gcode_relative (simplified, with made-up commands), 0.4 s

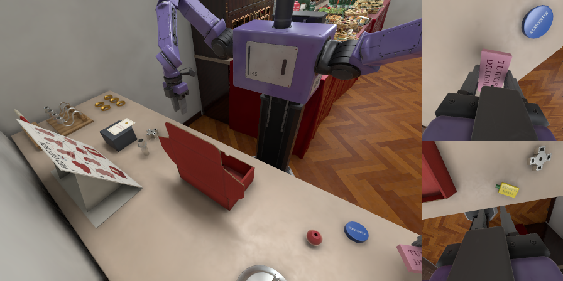R 390 -259 952, 0 0 -100, -1 -100 0, 34. L 432 584 845, 0 0 -100, -88 -47 0, 55. Base. Camera 835 312 1393, -55 -51 -67, -62 78 -9

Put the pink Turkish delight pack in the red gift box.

T2 G91 G1 X15.6 Y-111.9 Z17.9 A0.0 B-0.1 C13.0 S49.2
